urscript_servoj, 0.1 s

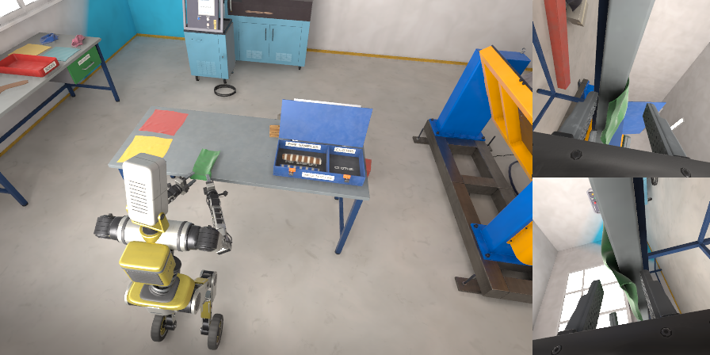R joints 22 4 -26 74 -146 5 70, 636 -39 3, 91 42 -3, -4 0 -100, 47. L joints 29 16 -38 72 -161 0 101, 641 61 2, 87 -48 -4, 4 0 100, 58. Torso joints 332. Base. Camera -580 -524 1386, 68 6 -73, 12 -99 2
servoj([0.3909, 0.0728, -0.4455, 1.2854, -2.5443, 0.0815, 1.2184]) # right
rq_move(146) # right
servoj([0.5009, 0.2771, -0.6675, 1.2610, -2.8029, -0.0045, 1.7562]) # left
rq_move(121) # left
set_torso([0.332])
set_base([0.000, 0.000, 0.0000])

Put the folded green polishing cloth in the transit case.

rq_move(150) # right
servoj([0.5019, 0.2784, -0.6680, 1.2633, -2.8024, 0.0004, 1.7560]) # left
rq_move(150) # left
set_base([0.000, 0.000, -0.0001])
